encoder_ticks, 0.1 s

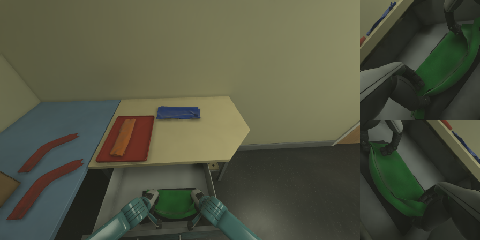R joints 6 16 -45 95 -5 -59 34, 346 -79 661, -13 -4 -99, 95 27 -14, 26, tips 15 26 124, 21 68 125, 4 68 125. L joints 6 23 -45 99 -4 -59 42, 346 125 661, -13 3 -99, -98 17 14, 27, tips 15 -26 124, 21 -68 125, 4 -67 125. Torso joints 324. Base. Head 0 41. Camera 147 0 1387, 75 0 -66, 0 -100 0
2117,2226,1539,3132,1991,1375,2433,26,15,26,124,21,68,125,4,68,125,2114,2311,1532,3171,2004,1380,2529,27,15,-26,124,21,-68,125,4,-67,125,324,0,0,2048,2048,2517

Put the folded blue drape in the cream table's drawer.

2123,2222,1538,3132,2007,1351,2425,27,15,26,124,21,68,125,4,67,125,2122,2308,1531,3168,2029,1356,2517,27,15,-25,125,21,-68,126,4,-67,126,324,0,0,2048,2048,2517
